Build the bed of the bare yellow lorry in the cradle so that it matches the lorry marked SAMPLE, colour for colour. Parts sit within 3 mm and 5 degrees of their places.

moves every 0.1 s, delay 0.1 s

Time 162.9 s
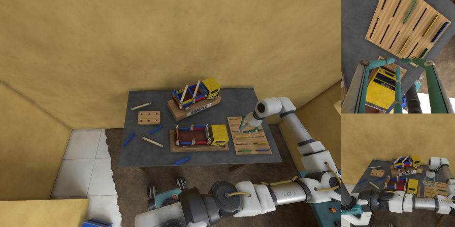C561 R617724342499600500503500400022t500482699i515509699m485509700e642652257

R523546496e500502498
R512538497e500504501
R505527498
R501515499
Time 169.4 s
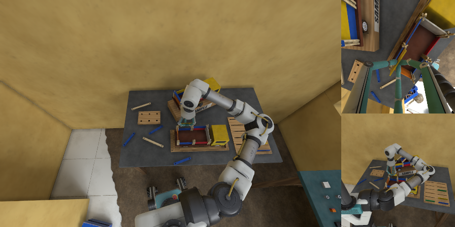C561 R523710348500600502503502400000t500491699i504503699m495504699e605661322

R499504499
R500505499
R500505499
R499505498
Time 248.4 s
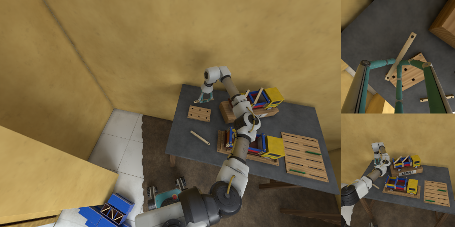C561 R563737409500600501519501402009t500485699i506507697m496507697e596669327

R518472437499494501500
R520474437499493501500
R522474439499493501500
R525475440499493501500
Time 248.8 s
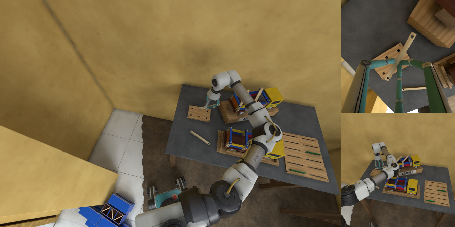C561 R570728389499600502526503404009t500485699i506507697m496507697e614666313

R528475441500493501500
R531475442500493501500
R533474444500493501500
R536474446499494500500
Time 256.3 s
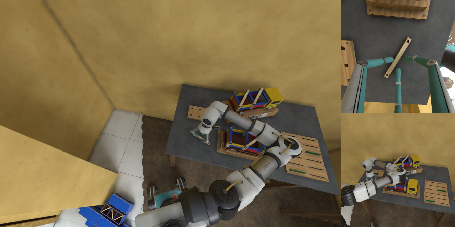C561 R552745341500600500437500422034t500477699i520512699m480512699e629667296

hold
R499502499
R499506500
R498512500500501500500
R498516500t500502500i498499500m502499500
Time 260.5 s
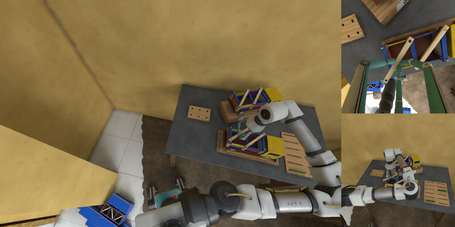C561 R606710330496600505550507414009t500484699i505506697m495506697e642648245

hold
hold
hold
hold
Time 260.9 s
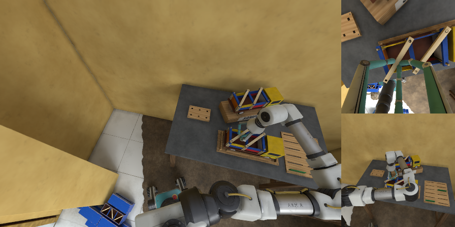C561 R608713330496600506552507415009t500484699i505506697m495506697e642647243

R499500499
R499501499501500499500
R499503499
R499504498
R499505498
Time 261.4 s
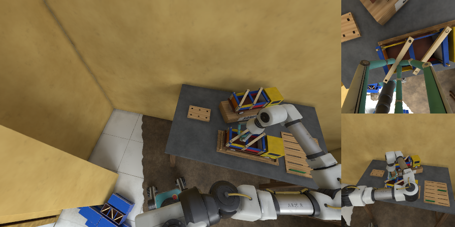C561 R608714330497600506552507415009t500484699i505506697m495506697e642647243

R499505499
R499505499
R499505499e500504500
R499504498
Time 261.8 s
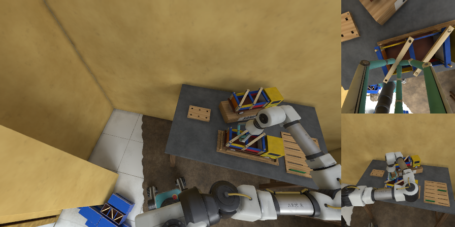C561 R608716330497600506552507415009t500484699i505506697m495506697e642647243

hold
R499500499
hold
hold
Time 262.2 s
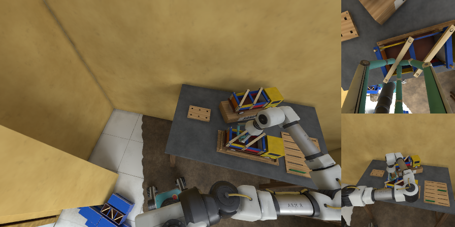C561 R608717330497600506552507415009t500484699i505506697m495506697e642648242

hold
Rt500509498i496494498m504494498
Rt500503499i499498499m501498499
Rt500499500i501500500m499500500
Rt500499500i501501500m499501500
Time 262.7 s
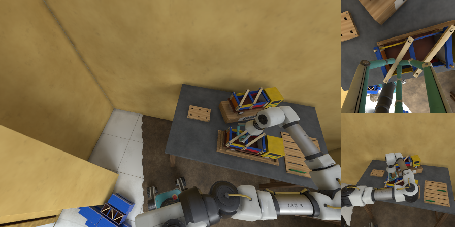C561 R608717330497600506552507415009t500484699i505506697m495507697e642648242

Rt500499500i502501500m498501500
R499498499t500498500i502501500m498501500
Rt500497499i503501500m497501500
Ri503501500m497501500
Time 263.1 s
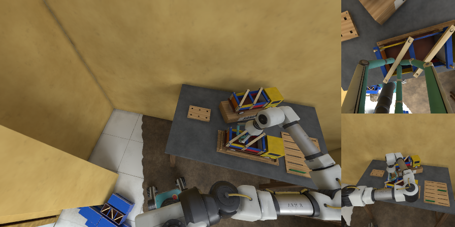C561 R608717330497600506552507415015t500481699i508508697m493508697e642648242

Rt500499500i507502501m493502501
R499498499t500500501i507502502m493502502
R499493499i506501502m494501502
R499487498m496500502
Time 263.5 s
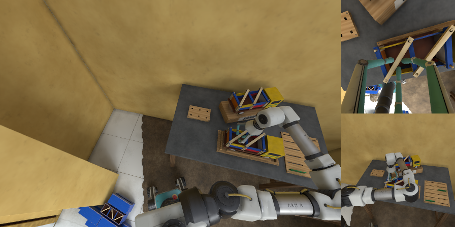C561 R608717330497600506552507415025t500479699i515510698m485510698e642648242

R497474496i502500501
R494463493499500499500t500497500i504502500m496502500
R490451488497500498500t500491500i509505500m492505499
R487446484496500498500t500490500i509505500m491505500
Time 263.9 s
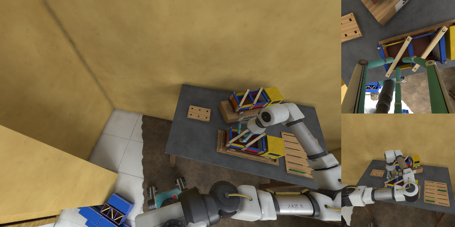C561 R607708329497600506552507415032t500478699i519511699m481511699e642648242

R486447483496500498500
R487453482496500498500e499488507
R488462484e498483503
R489473486e497480497
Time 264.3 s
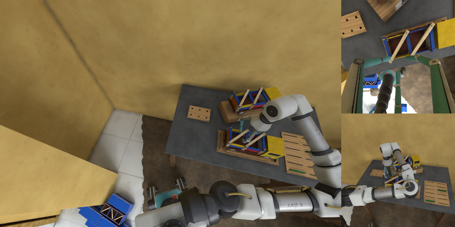C561 R603692323500600502552502414049t500469699i526515699m473515700e642646246

R491486490e497484494
R494496493499500500500e498488492
Re499492492
R499500498
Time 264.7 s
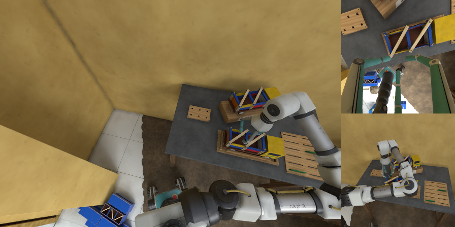C561 R600687320500600500552500414049t500469699i527515699m473515700e642641246

hold
hold
R499499499
hold
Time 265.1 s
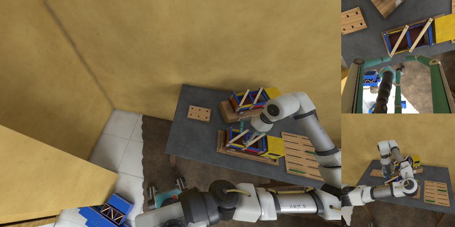C561 R601687320500600500552500415049t500469699i527515699m473515700e641639245

hold
hold
hold
hold
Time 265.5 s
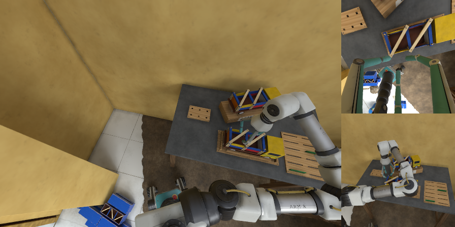C561 R601687320500600500552500414049t500469699i527515699m473515700e641639245

done
